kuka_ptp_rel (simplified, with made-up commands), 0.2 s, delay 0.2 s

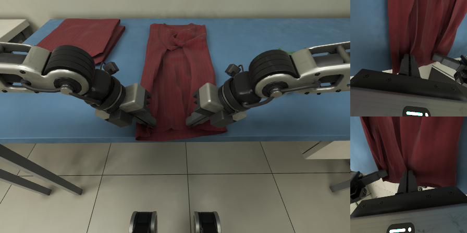R joints 100 47 -112 128 -100 40 81, 361 -44 822, 15 54 -82, 10 -84 -54, 2. L joints 97 50 -107 129 -99 48 79, 360 66 821, 16 -47 -87, -9 -88 46, 3. Torso joints 290. Base. Head 0 52. Camera 115 0 1156, 62 0 -79, 0 -100 0

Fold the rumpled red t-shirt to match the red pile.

R: PTP_REL {A1 1.05, A2 0.31, A3 -1.07, A4 2.16, A5 -1.78, A6 -0.21, A7 2.60}
R: GRIP(0.4)
L: PTP_REL {A1 1.55, A2 0.47, A3 -1.47, A4 2.31, A5 -1.07, A6 -0.40, A7 2.22}
L: GRIP(1.8)
SET_torso({t1 -1.9})
